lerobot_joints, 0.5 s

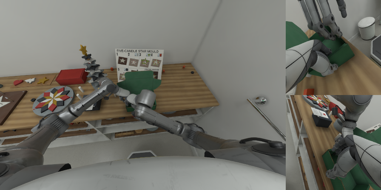R joints 21 14 -54 126 10 -89 27, 454 44 111, 1 1 -100, 74 68 1, 72, tips 12 8 134, 25 94 136, 5 100 139, -11 95 131. L joints 33 34 -43 102 72 -71 -42, 552 94 32, 0 0 -100, 5 100 0, 4, tips 18 -43 132, 24 -63 135, 6 -63 134, -11 -62 131. Torso joints 842. Base. Head -4 53. Camera 130 -4 691, 59 -5 -81, -8 -100 0
{"right_j1.pos": 20.9, "right_j2.pos": 13.7, "right_j3.pos": -54.1, "right_j4.pos": 125.9, "right_j5.pos": 10.4, "right_j6.pos": -89.3, "right_j7.pos": 26.6, "right_grip.pos": 70, "right_thumb_x.pos": 11.6, "right_thumb_y.pos": 8.2, "right_thumb_z.pos": 134.2, "right_index_x.pos": 24.7, "right_index_y.pos": 93.9, "right_index_z.pos": 135.5, "right_middle_x.pos": 5.0, "right_middle_y.pos": 99.8, "right_middle_z.pos": 138.8, "right_ring_x.pos": -11.4, "right_ring_y.pos": 95.2, "right_ring_z.pos": 130.8, "left_j1.pos": 32.6, "left_j2.pos": 34.5, "left_j3.pos": -43.4, "left_j4.pos": 102.5, "left_j5.pos": 71.5, "left_j6.pos": -70.8, "left_j7.pos": -42.0, "left_grip.pos": 3, "left_thumb_x.pos": 17.5, "left_thumb_y.pos": -43.3, "left_thumb_z.pos": 132.3, "left_index_x.pos": 24.2, "left_index_y.pos": -63.3, "left_index_z.pos": 135.0, "left_middle_x.pos": 6.4, "left_middle_y.pos": -62.8, "left_middle_z.pos": 133.7, "left_ring_x.pos": -11.4, "left_ring_y.pos": -62.2, "left_ring_z.pos": 130.7, "t1.pos": 841.7, "forward.pos": 0.0, "left.pos": 0.0, "turn_left.pos": 0.0, "pan.pos": -4.3, "tilt.pos": 53.4}

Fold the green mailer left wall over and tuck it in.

{"right_j1.pos": 25.3, "right_j2.pos": 12.4, "right_j3.pos": -54.6, "right_j4.pos": 121.4, "right_j5.pos": 9.7, "right_j6.pos": -90.5, "right_j7.pos": 33.5, "right_grip.pos": 67, "right_thumb_x.pos": 11.4, "right_thumb_y.pos": 8.3, "right_thumb_z.pos": 134.2, "right_index_x.pos": 24.7, "right_index_y.pos": 94.5, "right_index_z.pos": 135.5, "right_middle_x.pos": 6.7, "right_middle_y.pos": 94.4, "right_middle_z.pos": 136.0, "right_ring_x.pos": -11.3, "right_ring_y.pos": 94.3, "right_ring_z.pos": 131.6, "left_j1.pos": 29.0, "left_j2.pos": 41.0, "left_j3.pos": -39.6, "left_j4.pos": 104.2, "left_j5.pos": 76.5, "left_j6.pos": -70.4, "left_j7.pos": -47.0, "left_grip.pos": 0, "left_thumb_x.pos": 15.5, "left_thumb_y.pos": -73.2, "left_thumb_z.pos": 117.3, "left_index_x.pos": 22.1, "left_index_y.pos": -45.7, "left_index_z.pos": 127.8, "left_middle_x.pos": 6.0, "left_middle_y.pos": -53.4, "left_middle_z.pos": 129.4, "left_ring_x.pos": -11.4, "left_ring_y.pos": -58.2, "left_ring_z.pos": 129.7, "t1.pos": 841.9, "forward.pos": -0.3, "left.pos": 0.1, "turn_left.pos": 0.0, "pan.pos": -4.2, "tilt.pos": 53.3}
